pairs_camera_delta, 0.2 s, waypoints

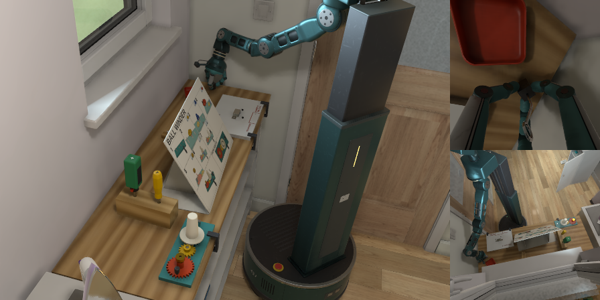R -58 -315 2227, -16 62 77, 34 -69 63, 25, tips 0 -21 152, 18 10 151, -18 11 152. Base. Camera 1927, 6 -80 -60

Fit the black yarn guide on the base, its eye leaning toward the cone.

position x=+0 y=-1 z=-26 rotation rx=-0.3 ry=-1.8 rz=+2.3 grip=-15 thumb thumb_x=+0 thumb_y=+6 thumb_z=-2 index index_x=-6 index_y=-4 index_z=-3 middle middle_x=+9 middle_y=-5 middle_z=-4 | base forward=+0 left=+0 turn_left=+0.0
